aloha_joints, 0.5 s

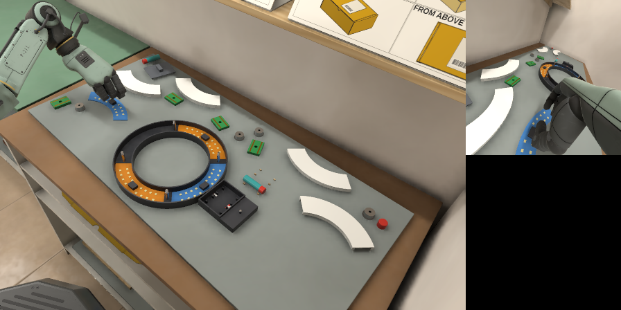R joints 0 24 85 -42 -109 107, 628 -141 825, 21 -11 -97, -43 -90 1, 16, tips 23 31 129, 23 81 131, 8 52 89, -14 48 80. Torso joints 614. Base. Camera -175 -660 1510, 68 12 -72, 22 -97 5
[-0.008, 0.413, 1.475, -0.734, -1.905, 1.860, 0.14, 0.023, 0.031, 0.129, 0.023, 0.081, 0.131, 0.008, 0.052, 0.089, -0.014, 0.048, 0.080, 0.614, 0.000, 0.000, 0.000]

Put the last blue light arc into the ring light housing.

[-0.036, 0.459, 1.339, -0.707, -1.899, 2.001, 0.14, 0.023, 0.030, 0.129, 0.023, 0.081, 0.131, 0.008, 0.052, 0.089, -0.014, 0.048, 0.080, 0.614, 0.000, 0.000, 0.000]
